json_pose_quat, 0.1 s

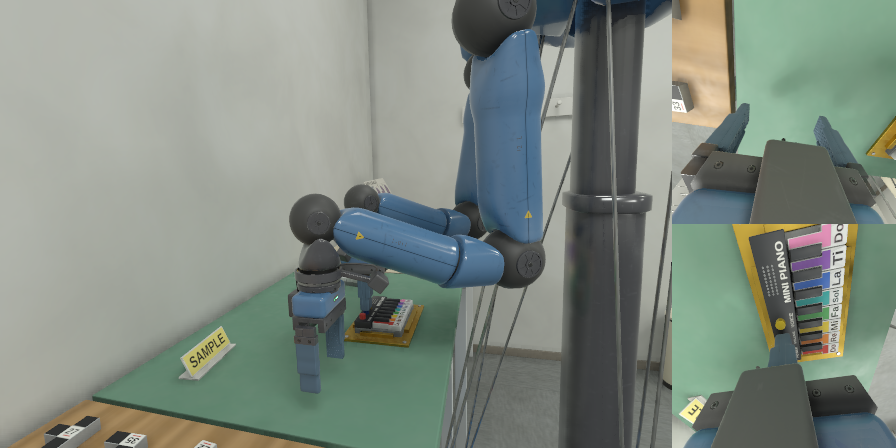R 333 62 856, 0 0 -100, -100 -2 0, 0. L 320 351 860, 0 0 -100, 0 -100 0, 94. Base. Camera 96 885 1161, 34 -93 -15, -94 -33 -5
{"right": {"position": [0.333, 0.062, 0.856], "rotation": [0.002, 0.713, -0.702, 0.000], "gripper": 0.000}, "left": {"position": [0.320, 0.351, 0.860], "rotation": [0.001, 1.000, 0.000, 0.000], "gripper": 0.094}, "base": [0.000, 0.000, 0.000]}

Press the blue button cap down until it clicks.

{"right": {"position": [0.333, 0.049, 0.860], "rotation": [0.001, 0.712, -0.702, 0.000]}, "left": {"position": [0.320, 0.350, 0.861], "rotation": [0.000, 1.000, 0.000, 0.000]}}
